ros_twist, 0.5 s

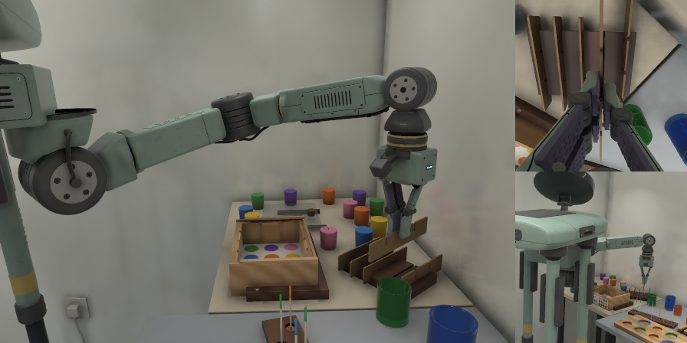R 767 -206 110, 1 0 -100, 23 -97 0, 2. Base. Camera 301 -653 386, 37 89 -26, 92 -40 -4

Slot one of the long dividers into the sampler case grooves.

twist: {linear: {x: -0.166, y: 0.135, z: 0.036}, angular: {x: 0.04, y: -0.05, z: 0.88}}
gripper: {position: 0.000}
cmd_vel: {linear: {x: 0.001, y: 0.000}, angular: {z: 0.000}}
